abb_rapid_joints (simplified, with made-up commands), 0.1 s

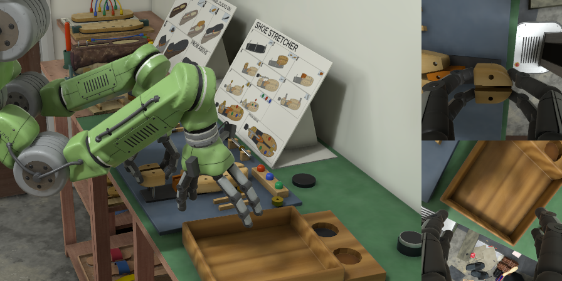R joints 29 -30 64 94 119 157 145, 403 -350 144, 23 -1 -97, 50 -86 12, 126, tips 18 -74 147, 18 74 147, -18 74 147, -18 -74 147. L joints -39 -14 53 77 113 156 149, 380 -44 73, 0 -1 -100, -100 5 0, 45, tips 19 30 146, 18 -31 146, -18 -31 146, -18 31 146. Torso joints 728. Base. Camera -99 -1367 816, 39 82 -43, 91 -42 2
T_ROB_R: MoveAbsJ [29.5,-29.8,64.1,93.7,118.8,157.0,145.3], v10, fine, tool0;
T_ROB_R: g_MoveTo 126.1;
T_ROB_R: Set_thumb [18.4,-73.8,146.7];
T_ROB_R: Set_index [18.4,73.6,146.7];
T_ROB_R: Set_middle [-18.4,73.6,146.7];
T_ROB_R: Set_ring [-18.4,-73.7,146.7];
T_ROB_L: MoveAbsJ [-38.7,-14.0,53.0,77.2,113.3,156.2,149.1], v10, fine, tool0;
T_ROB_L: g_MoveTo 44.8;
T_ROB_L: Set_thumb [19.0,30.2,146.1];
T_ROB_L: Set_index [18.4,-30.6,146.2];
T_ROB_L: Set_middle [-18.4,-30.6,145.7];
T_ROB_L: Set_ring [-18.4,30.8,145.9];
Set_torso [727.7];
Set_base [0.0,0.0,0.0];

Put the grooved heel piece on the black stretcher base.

T_ROB_L: MoveAbsJ [-38.8,-13.5,51.1,78.2,114.4,155.0,150.3], v80, fine, tool0;
T_ROB_L: g_MoveTo 29.9;
T_ROB_L: Set_thumb [18.5,12.9,141.8];
T_ROB_L: Set_index [19.4,-4.7,138.2];
T_ROB_L: Set_middle [-17.4,-4.6,137.7];
T_ROB_L: Set_ring [-17.4,4.8,137.9];
Set_base [0.0,-0.1,0.0];
